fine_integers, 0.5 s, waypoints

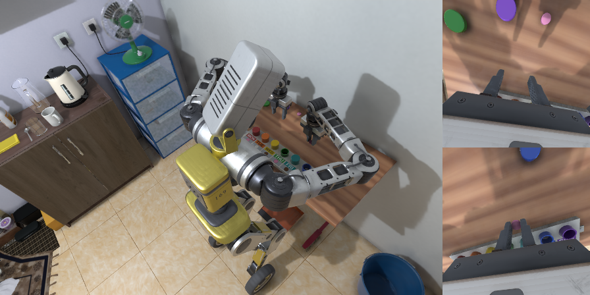R 438 -55 80, 1 0 -100, -10 -100 0, 19. L 463 167 77, -1 0 -100, 8 -100 0, 51. Base. Camera -236 -494 1047, 29 56 -78, 78 -61 -15
43778,-5454,7966,-31353,1528,-82,1905,46303,16668,7694,31379,1259,-91,5139,0,0,0

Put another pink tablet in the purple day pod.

36341,-14872,7966,-31371,1699,-58,1636,57126,14237,6894,31342,1496,33,5139,0,3,3
